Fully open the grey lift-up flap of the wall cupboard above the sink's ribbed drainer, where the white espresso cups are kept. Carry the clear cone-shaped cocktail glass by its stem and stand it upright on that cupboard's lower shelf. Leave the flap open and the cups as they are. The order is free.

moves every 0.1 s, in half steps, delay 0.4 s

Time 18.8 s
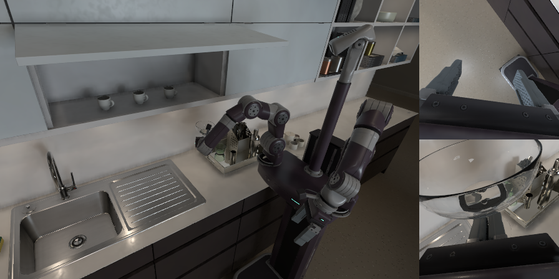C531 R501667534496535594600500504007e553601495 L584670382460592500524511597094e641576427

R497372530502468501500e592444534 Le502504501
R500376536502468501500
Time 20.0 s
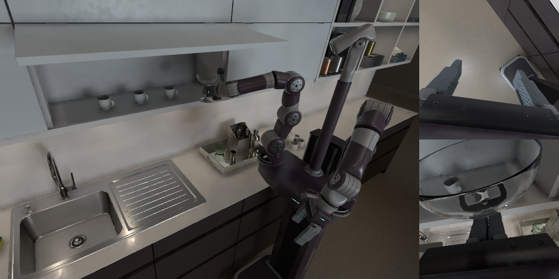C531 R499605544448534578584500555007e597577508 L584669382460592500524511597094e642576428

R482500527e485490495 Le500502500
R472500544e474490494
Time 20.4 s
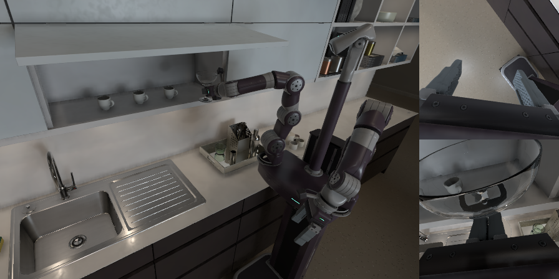C531 R498605545448534579584500555007e597577508 L584669382460592500524511597094e642576427

R456502572
R454504571
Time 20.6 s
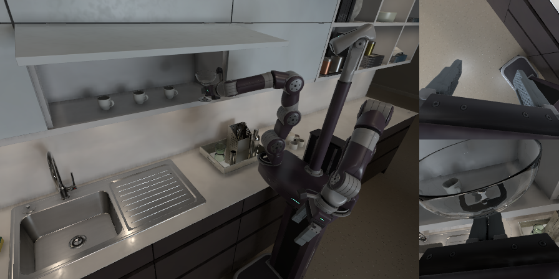C531 R497605547449535578584500555007e595576507 L584670382460592500524510597094e642577428

R454502571
R456502567501498503500
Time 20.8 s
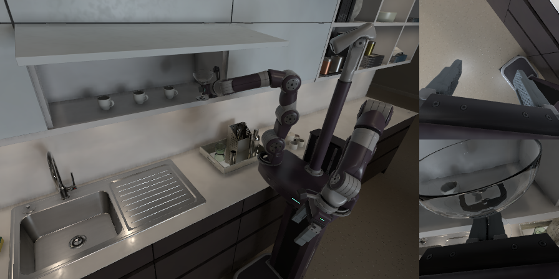C531 R493605553449535578584500555007e591575507 L584670382460592500524510597094e642577428

R459504565
R467504553
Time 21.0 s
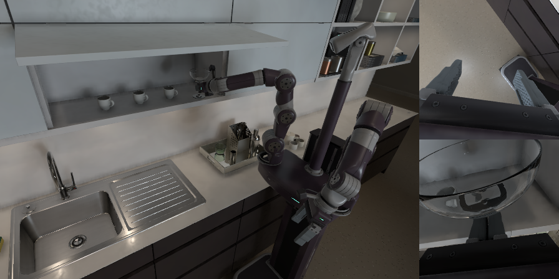C531 R488606561449535578584500555007e586575507 L584670382460592500524510597094e642577428

R476506540502500501500
R487512522
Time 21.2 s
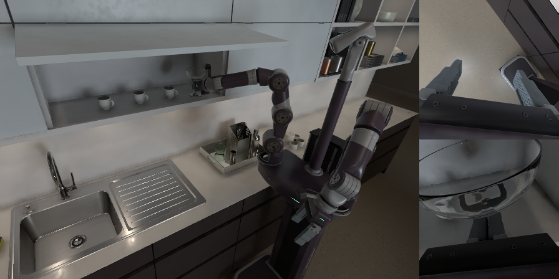C531 R483607568449535578584500555007e580575509 L584669382460592500524511597094e642577428

R495518511
R499516502
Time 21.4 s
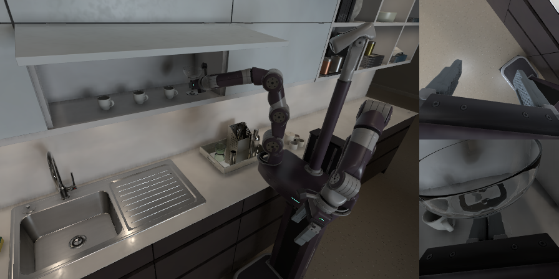C531 R478607575448535578583500555007e575576511 L584669382460592500524511597094e642577428

R503514499
R503510499
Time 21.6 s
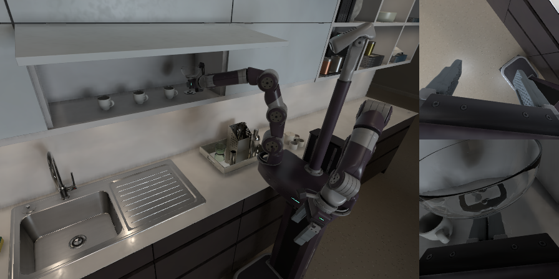C531 R476608579448535578583500555007e571577513 L584669382460592500524511597094e642577428

R503508499
hold
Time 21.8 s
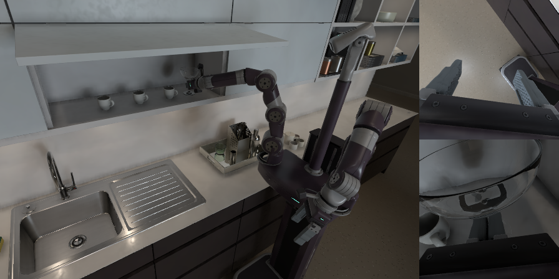C531 R474611581448534578583500555007e569578514 L584669382460592500524511597094e642577428

hold
hold
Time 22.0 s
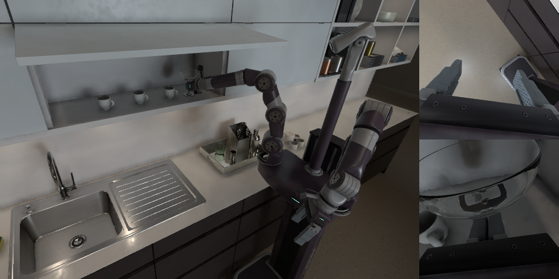C531 R474612582448534578583500555007e569578514 L584669382460592500524511597094e642577428

R502498501500500500500
hold
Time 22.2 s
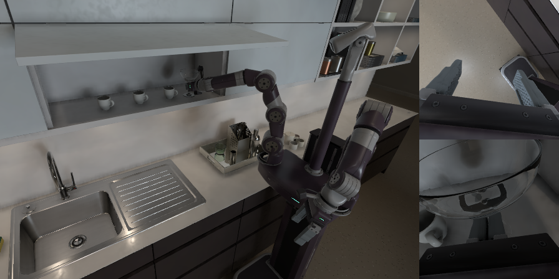C531 R474613582448534578583500555007e569578514 L584669382460592500524511597094e642577428

hold
hold
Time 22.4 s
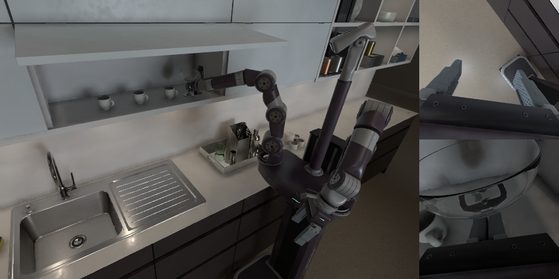C531 R474613582448534578583500555007e569578514 L584670382460592500524511597094e642577428

R501498498502500501526
hold
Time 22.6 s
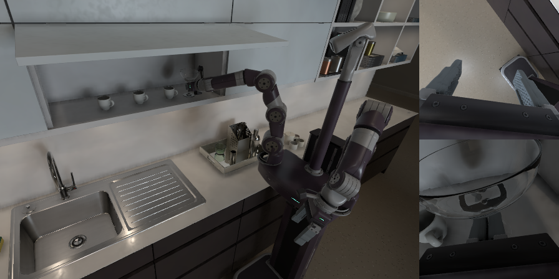C531 R474613582448534578583500555007e569578514 L584670382460592500524511597094e642577428

hold
hold
hold
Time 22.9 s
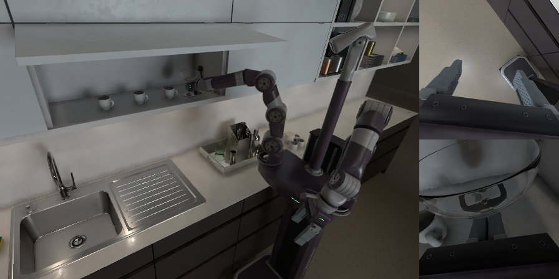C531 R474613582448534578583500555007e569578514 L584669382460592500524511597094e642577428

R510500489498500499500
R519500474
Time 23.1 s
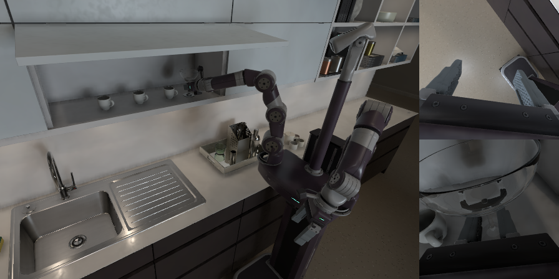C531 R474613582448534579583500555033e569578514 L584669382460592500524511597094e642577428

R534494454
R544486437500500500511
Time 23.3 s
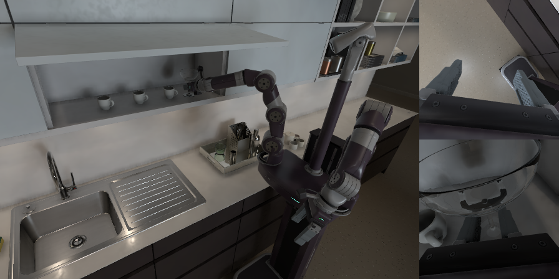C531 R474613582448534579583500555033e569578514 L584669382460592500524511597094e642577428

R553482423
R557480415500500500526
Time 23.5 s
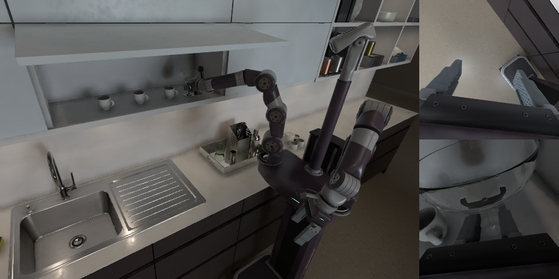C531 R475613580448534578583500555033e569578514 L584669382460592500524511597094e642577428

R560480414e569488482
R560482414498500499517
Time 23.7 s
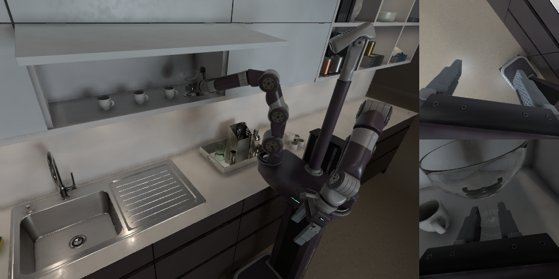C531 R478612575448534578583500555033e573577512 L584669382460592500524511597094e642577428

R554484422
R547486432498502499507
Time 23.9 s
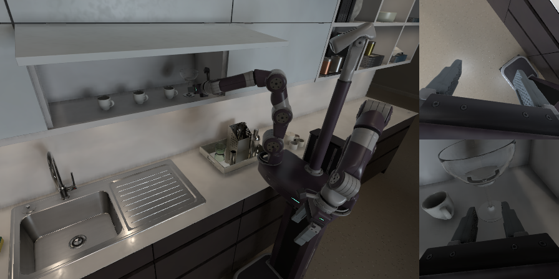C531 R484611567448534578583500556058e579576509 L584669382460592500524511597094e642577428

R534488448
R525492463
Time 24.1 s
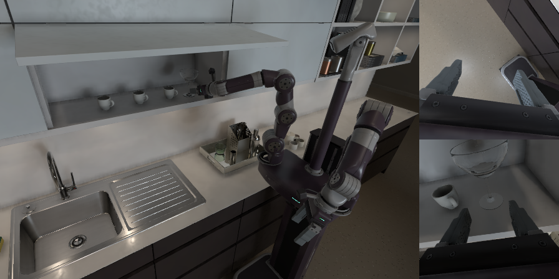C531 R490608558447533578583500556083e586575507 L584669382460592500524511597094e642577428

R514496480
hold
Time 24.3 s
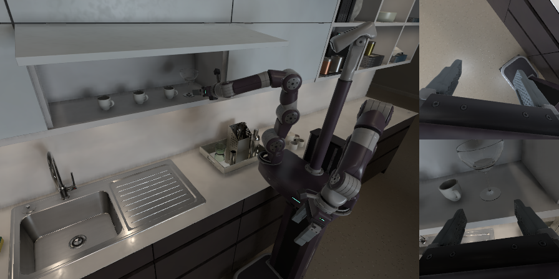C531 R494607551447533578583500556086e593574507 L584670382460592500524511597094e642576427

hold
hold
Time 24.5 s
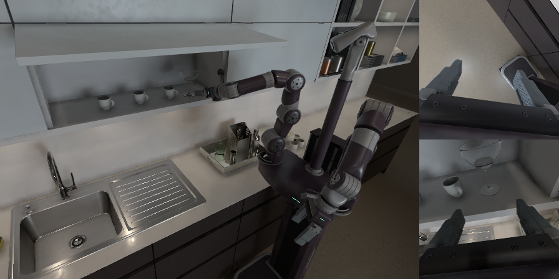C531 R499606544448534578583500555094e596574507 L584670382460592500524511597094e642576427

hold
R501498498
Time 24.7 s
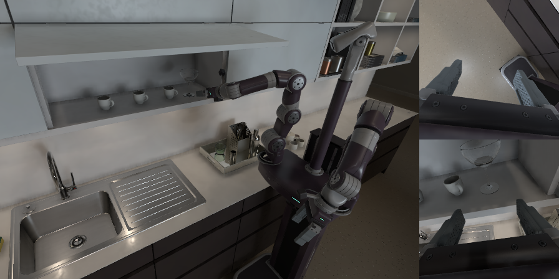C531 R500605543448534578583500555094e598575508 L584669382460592500524511597094e642576427

R499498497
hold
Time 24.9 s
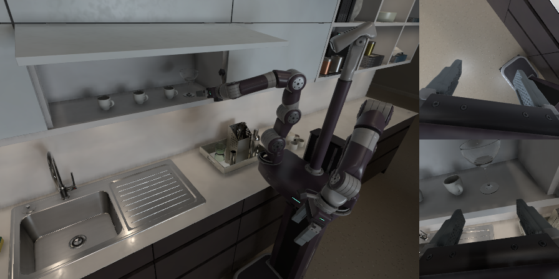C531 R500605543448534578583500555094e598575508 L584669382460592500524511597094e642576427

R500500500
hold
hold
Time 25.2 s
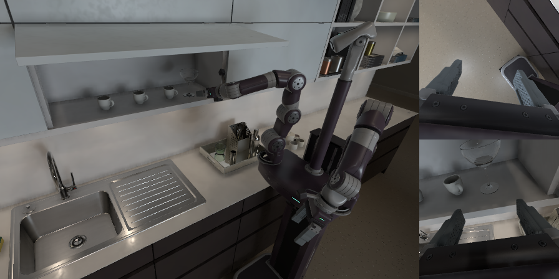C531 R500605543448534578583500555094e598575508 L584669382460592500524511597094e642576427

hold
hold
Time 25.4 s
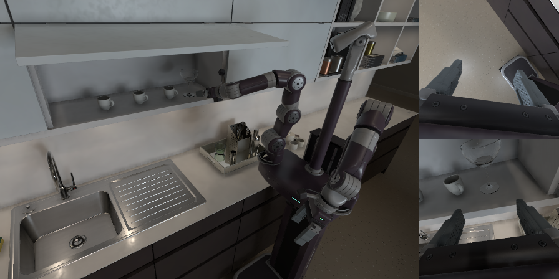C531 R500605542448534578584500555094e598575508 L584669382460592500524511597094e642576427

hold
hold
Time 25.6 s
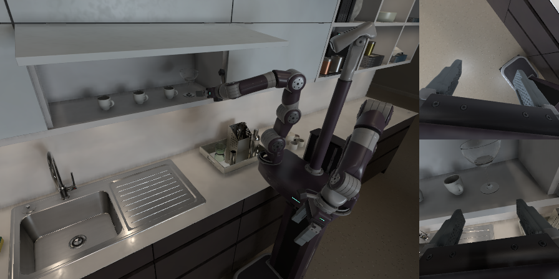C531 R500606542448534578583500555094e598575508 L584669382460592500524511597094e642576427

hold
hold
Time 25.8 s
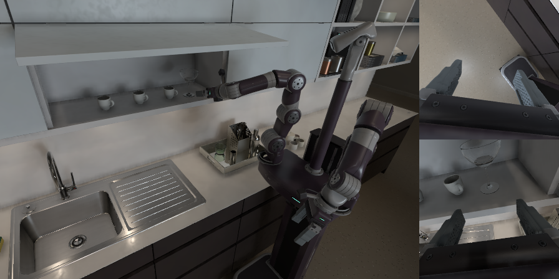C531 R500605542448534578583500555094e598575508 L584669382460592500524511597094e642576427

hold
hold
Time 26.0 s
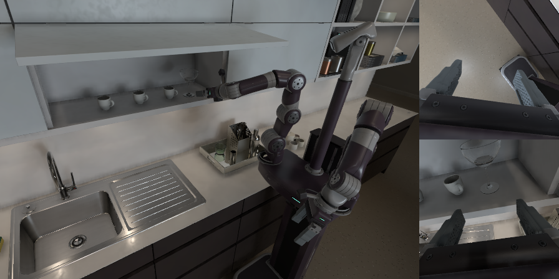C531 R500605542448534578583500555094e598575508 L584669382460592500524511597094e642576427

done
